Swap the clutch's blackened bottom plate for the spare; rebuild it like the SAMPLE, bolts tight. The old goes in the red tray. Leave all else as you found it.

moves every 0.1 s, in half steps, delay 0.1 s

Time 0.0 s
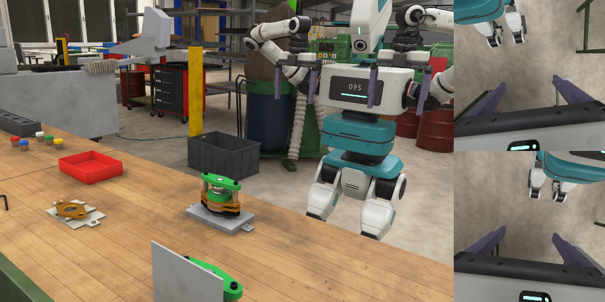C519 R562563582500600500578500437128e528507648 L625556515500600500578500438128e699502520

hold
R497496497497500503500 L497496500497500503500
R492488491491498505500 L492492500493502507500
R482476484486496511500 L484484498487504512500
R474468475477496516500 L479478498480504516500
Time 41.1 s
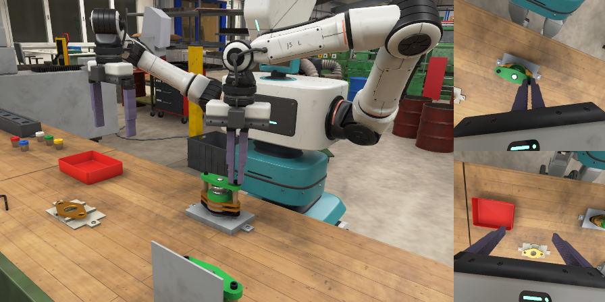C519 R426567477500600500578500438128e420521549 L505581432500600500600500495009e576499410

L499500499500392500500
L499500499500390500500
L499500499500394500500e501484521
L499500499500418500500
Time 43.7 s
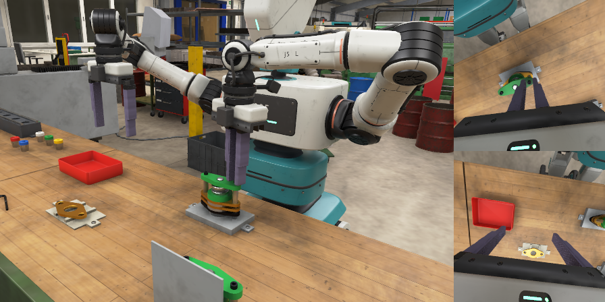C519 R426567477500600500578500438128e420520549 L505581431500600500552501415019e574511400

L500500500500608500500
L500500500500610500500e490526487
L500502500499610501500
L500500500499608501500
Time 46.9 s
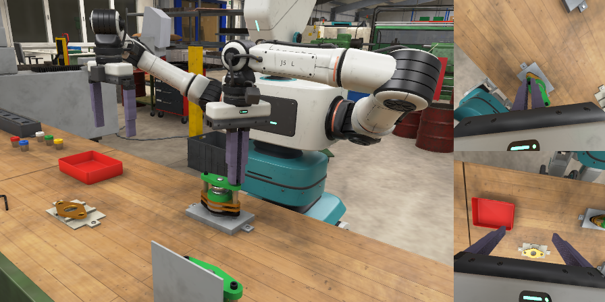C519 R426567477500600500578500438128e420521548 L505581431500600500413500451009e572519396

L499500501500390500500e508470514
L497500500500392500500
L499500499500392500500e509468519
L499500499500390500500
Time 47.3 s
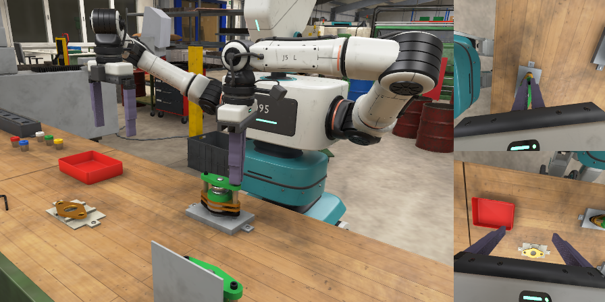C519 R426566477500600500578500438128e420521548 L505581431500600500477500403009e573513399

L499500499500390500500e509468521
L499500499500392500500
L499500499499392501500e508466526
L499500499499390501500
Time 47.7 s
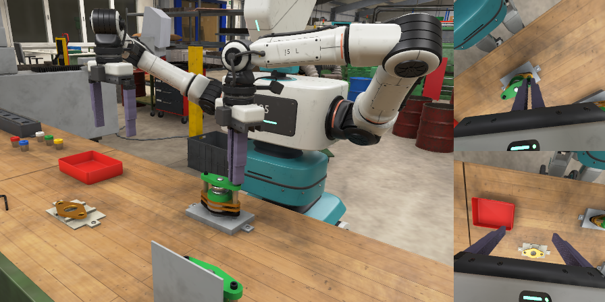C519 R426567477500600500578500438128e420521548 L505581431500600500556500417009e575506404

L499500499500390500500e505466531
L499500499500390500500
L500500500500392500500
L499500499500392500500
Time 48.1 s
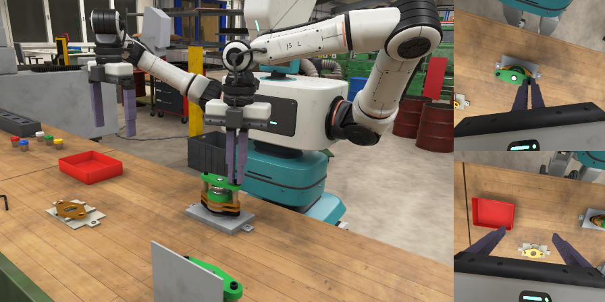C519 R426567477500600500578500438128e420521548 L505581431500600500599500485009e576499410

L500498500500392500500e501478521
L500500500500390500500
L500500500500394500500
L500500500500418500500e499474537
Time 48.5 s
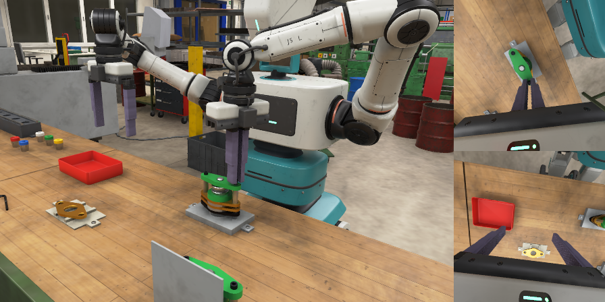C519 R426566477500600500578500438128e420520549 L505581431500600500578500562009e576494416

L500500500500444500510
L500500500500468500500
L500500500500484500500
hold
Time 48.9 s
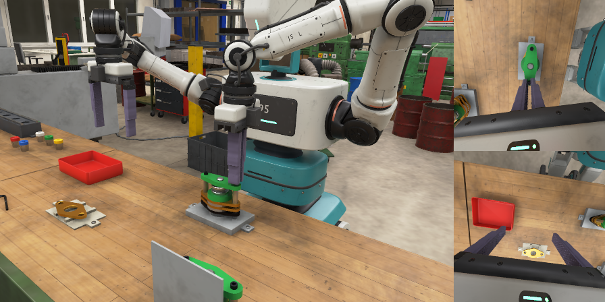C519 R426567477500600500578500438128e420521549 L505581431500600500542500591009e576490421

hold
hold
hold
hold
L499488501
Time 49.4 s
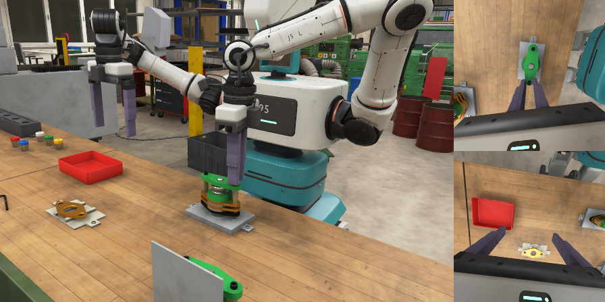C519 R426567477500600500578500438128e420521549 L505581431500600500540500592019e576489422

L493476504500504500500
L478480515500514500500
L465492527500522500500
L455498534500528500500
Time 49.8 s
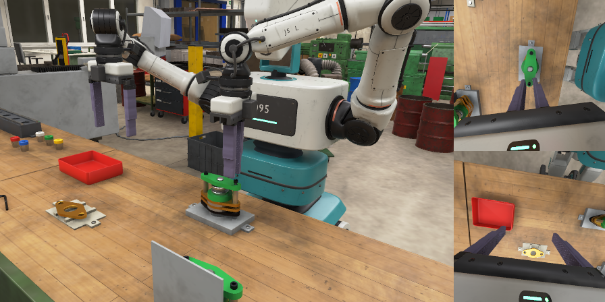C519 R426566477500600500578500438128e420521548 L502578434500600501546500589019e575489422

L451500538500532500500
L451500538500532500500e447506514
L455502534500528500500
L467506526499520501500
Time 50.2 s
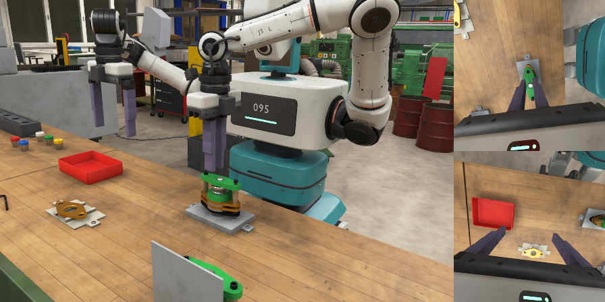C519 R426567477500600500578500438128e420520548 L492577442500600500565500576019e564491424

L480514516500512503500
L490520507501506501500
L497526503500510500500
L500518500500544500500
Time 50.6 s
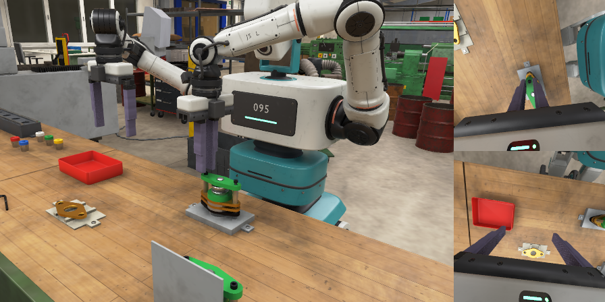C519 R426567477500600500578500438128e420520548 L488581445500600500572500570019e558492425

L501506499500582500500e498526466
L501500499500602500500
L500500500500606500500e497530465
L500500500500606500500
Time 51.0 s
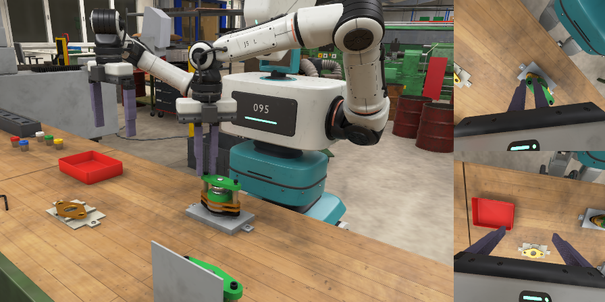C519 R426567477500600500578500438128e420521549 L488582445500600500599500515019e556498419

L500500500500604500500
L500500500500604500500e494532473
L500500500500606500500
L500500500500606500500e491530479
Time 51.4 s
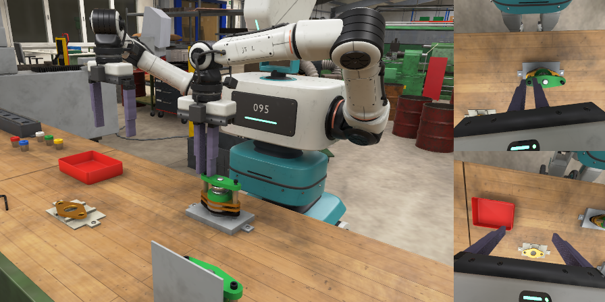C519 R426567477500600500578500438128e420521549 L488582445499600500580501440019e555505412

L500500500500604500500
L500500500500606500500
L500500500499606499500e491530484
L500500500500604500500
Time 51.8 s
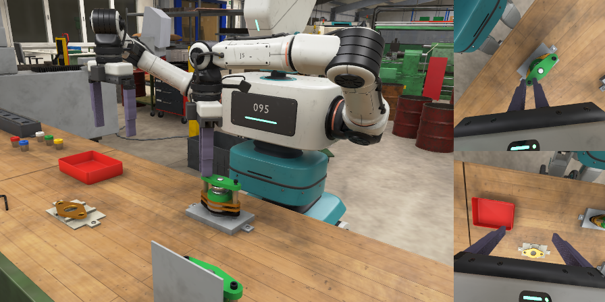C519 R426567477500600500578500438128e420521549 L488582445500600501513501401019e553512407

L500500500500606500500e490526487
L500502500500606500500
L500502500499606501500
L500500500499606501500e492526491
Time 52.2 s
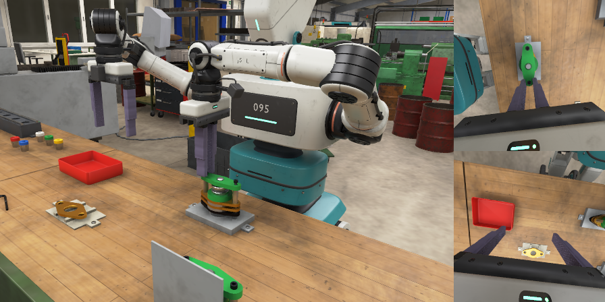C519 R426567477500600500578500438128e420520549 L488582445500600501439500421019e551518404

L500500500500604500500
L500500500500604500500e492522494
L500500500500606500500
L500500500500606500500
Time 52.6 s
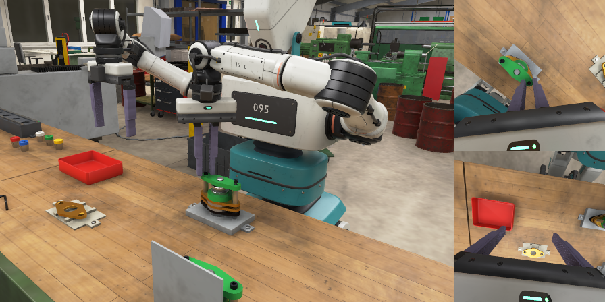C519 R426567477500600500578500438128e420521549 L488582445500600500401500488019e549524402

L500500500499606501500e490524496
L500500500499606501500
L500500500500606500500e493516498
L500502500500606500500e500500500
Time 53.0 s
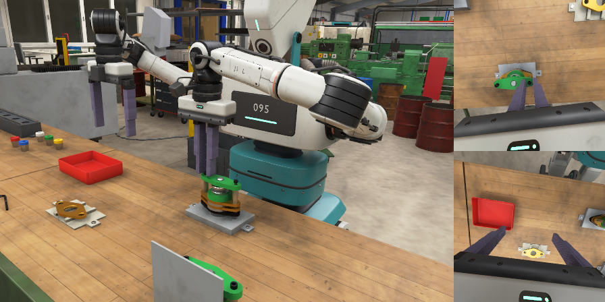C519 R426567477500600500578500438128e420521549 L488582445500600500422500563019e547530401

L500500500500602500500e501494501
L500500500500580500500
L500500500500556500481
L500500500500532500500
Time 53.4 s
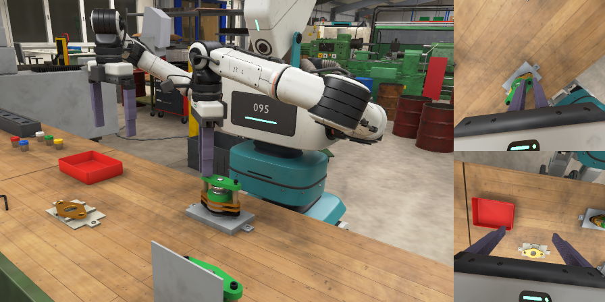C519 R426567477500600500578500438128e420521549 L488582445500600500478500598019e547531401

L500500500500516500500
hold
hold
hold
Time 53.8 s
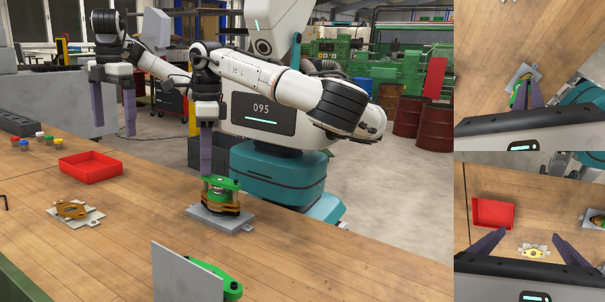C519 R426567477500600500578500438128e420521549 L488582445500600500489500599009e546532400

hold
L500500500500456500500
L500500500500414500500e508478503
L500500500500398500500
L500500500500398500500
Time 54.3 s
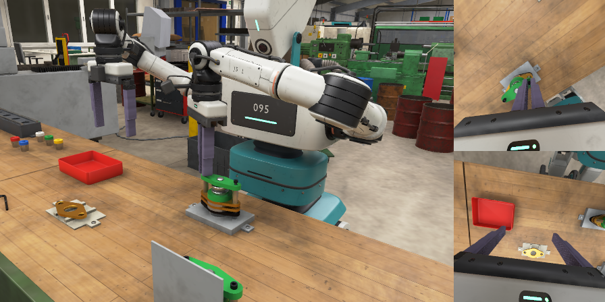C519 R426567477500600500578500438128e420521548 L488582445500600500450500587009e547530401

L500500500500398500500e508474506
L500500500500398500500
L500500500500396500500e508472509
L500500500500396500500
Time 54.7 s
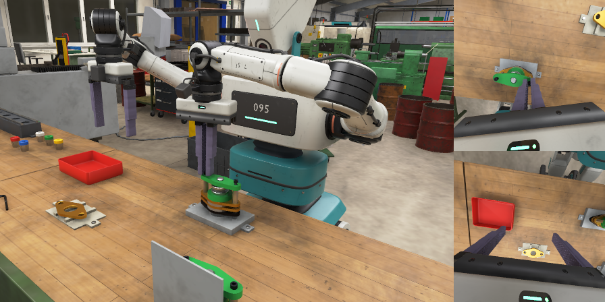C519 R426567477500600500578500438128e420520548 L488582445500600500404500527009e549525402

L500500500500398500500e508472512
L500500500500398500500
L499500501500396500500e507472513
L499500501500396500500
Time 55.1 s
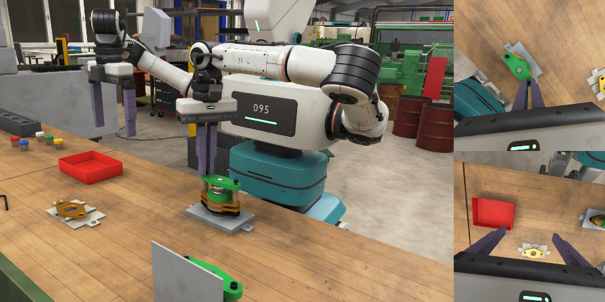C519 R426567477500600500578500438128e420521548 L488582445500600500412500452009e551519404

L499500501500398500500e508470514
L497500500500398500500
L497500500500398500500e508468517
L497500500500396500500
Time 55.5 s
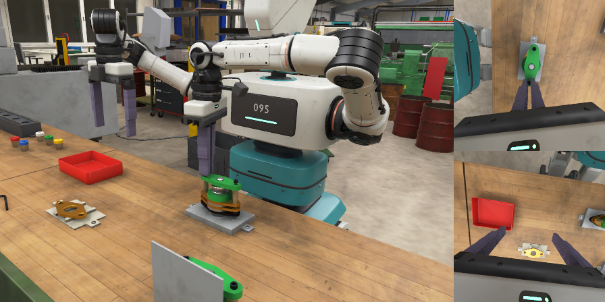C519 R426566477500600500578500438128e420521548 L488582445500600500471500404009e553513407

L497500500500396500500e509468521
L499500499500398500500
L499500499500398500500e509468524
L499500499499396501500
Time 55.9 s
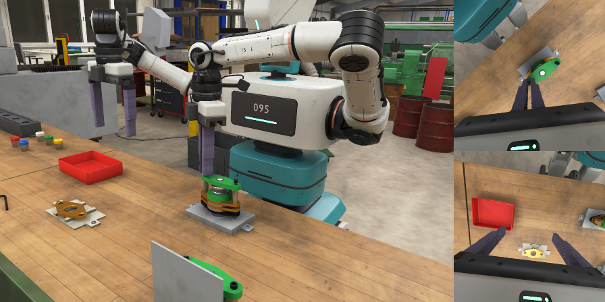C519 R426567477500600500578500438128e420521549 L488582445500600500546500411009e554506411

L499500499499396501500e509466530
L499500499500398500500
L499500499500398500500e506468536
L499500499500398500500
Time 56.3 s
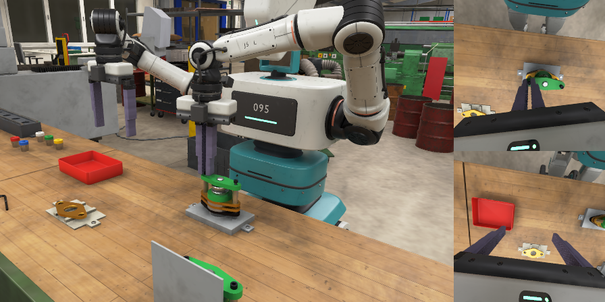C519 R426567477500600500578500438128e420521549 L488582445500600501595500469009e556499417

L499500499497398500500e504480524
L499500499499400499500
L500500497500420500500e501494507
L500500497499444501510
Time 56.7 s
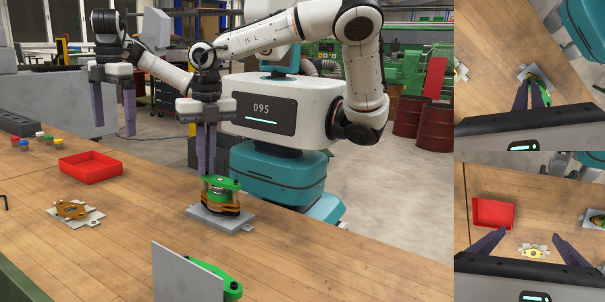C519 R426567477500600500578500438128e420521548 L488582445500600501591499542009e557494423

L500500497499468501500e500500500
L500500497500486500500
L500500497500496500500
hold
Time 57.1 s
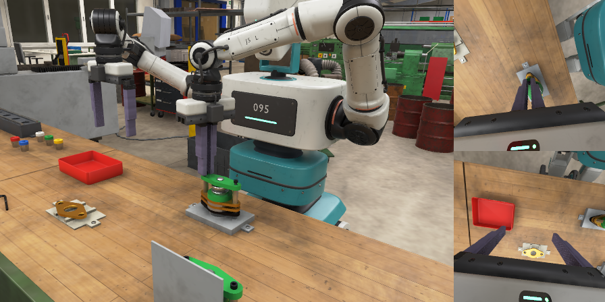C519 R426567477500600500578500438128e420521549 L488582445500600501580500560009e557494423

hold
hold
hold
hold
L501500501500500500500
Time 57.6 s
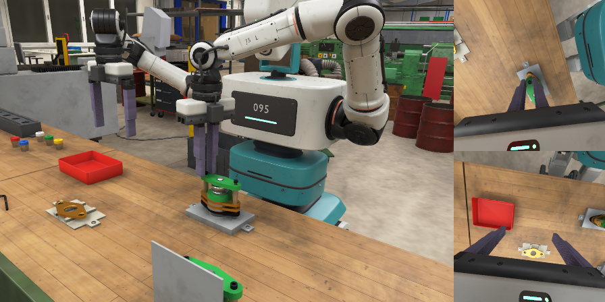C519 R426567477500600500578500438128e420521548 L488582445500600500580500560019e557494423

L500500500500508500500
L499500501500546500500
L500500500500586500500e494526470
L500500500500606500500
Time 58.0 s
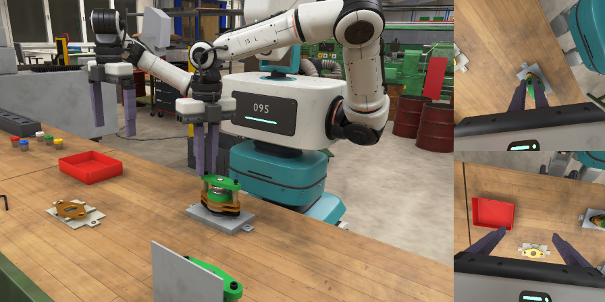C519 R426567477500600500578500438128e420521549 L488582445500600500592500540019e557495421

L500500500500610500500
L500500500500610500500e492532469
L500500500500608500500
L500500500500610500500
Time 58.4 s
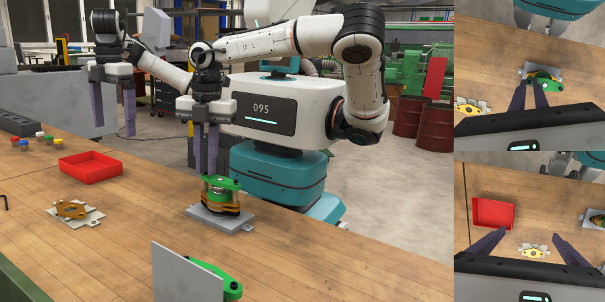C519 R426566477500600500578500438128e420521549 L488582445500600501592501460019e556503414

L500502500500610500500e491532476
L500502500499610501500
L501500501499610501500
L500500500499610499500e491530484
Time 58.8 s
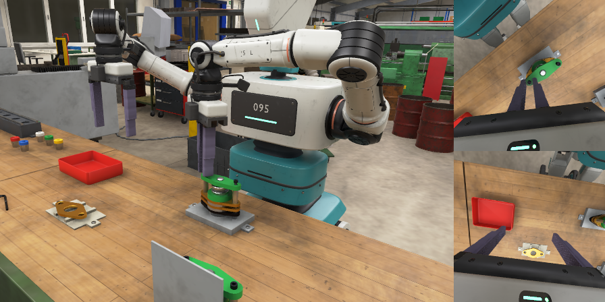C519 R426567477500600500578500438128e420520549 L488582445499600500532501405019e554510408

L500500500499608499500
L500500500500610500500
L500500500500610500500e490530487
L500500500500610500500
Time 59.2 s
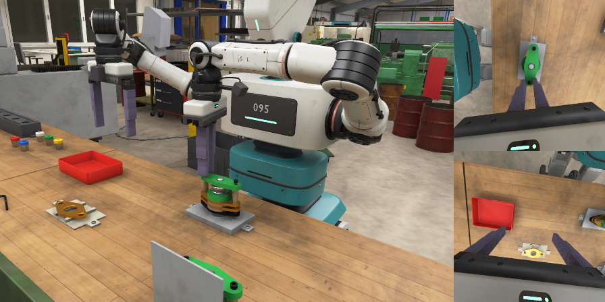C519 R426567477500600500578500438128e420521549 L488582445500600500452500412019e551517404

L500500500500610500500e492526491
L500502500500610500500
L500500500499610501500
L500500500499610501500e492522494
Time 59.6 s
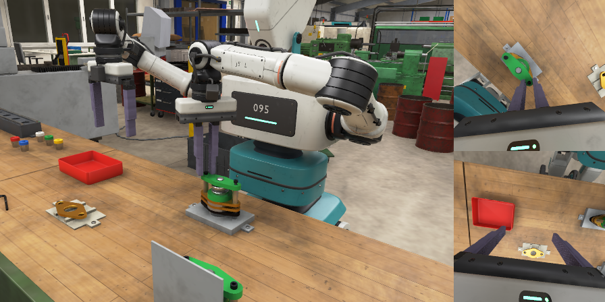C519 R426567477500600500578500438128e420521548 L488582445500600500403500476019e549523402

L500500500500610500500
L500500500500610500500
L500502500500604500500e492520497
L500502500500582500500
